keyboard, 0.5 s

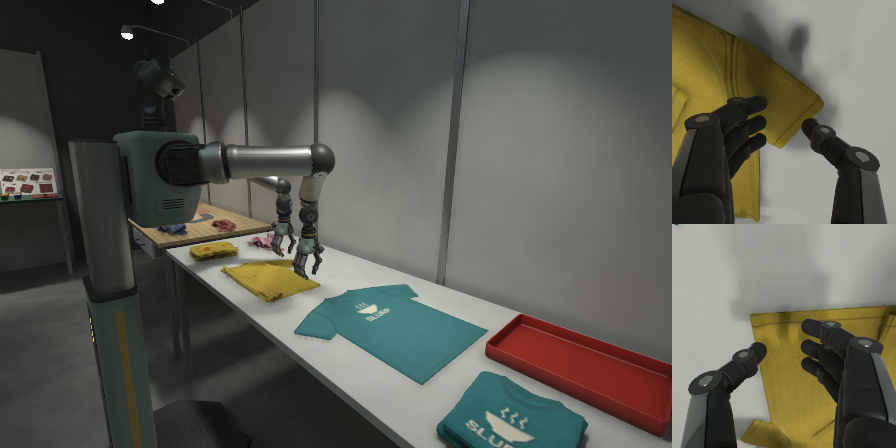R -103 470 1212, -1 100 0, -74 -1 -67, 35, tips 0 -27 145, 23 26 147, 0 25 146, -23 26 146. L -242 472 1491, -1 100 -1, 75 2 67, 36, tips 0 28 145, 23 -26 146, 0 -26 147, -23 -26 146. Base. Camera 533, 0 22 98, 100 -1 0

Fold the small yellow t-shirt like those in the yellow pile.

R> d9 f14 w8 L> d15 f14 w8
